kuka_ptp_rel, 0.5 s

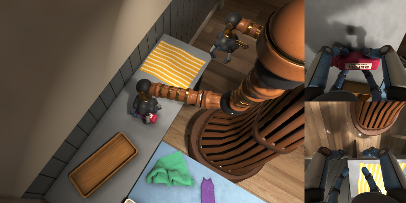R joints 7 -31 -2 121 -1 -90 -48, 299 -254 110, 0 0 -100, 74 67 0, 69, tips 0 -45 179, 45 0 179, 0 44 179, -44 0 179. L joints -87 11 101 87 -18 -83 30, 526 280 37, 0 12 -99, -74 -67 -8, 67, tips 0 44 178, 42 2 177, -2 -43 178, -43 -1 178. Torso joints 642. Base. Camera 164 658 1347, 26 -32 -91, -86 -50 -6

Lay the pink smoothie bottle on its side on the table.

R: PTP_REL {A1 0.00, A2 0.02, A3 0.00, A4 0.06, A5 0.01, A6 -0.09, A7 -0.01}
L: PTP_REL {A1 -4.07, A2 3.23, A3 3.72, A4 11.54, A5 -2.50, A6 -8.89, A7 -5.90}
L: GRIP(52.4)
L: SET_index({index_x 0.0, index_y -1.1, index_z 0.0})
L: SET_middle({middle_x 1.0, middle_y -0.4, middle_z -0.1})
L: SET_ring({ring_x 0.0, ring_y 1.3, ring_z -0.7})
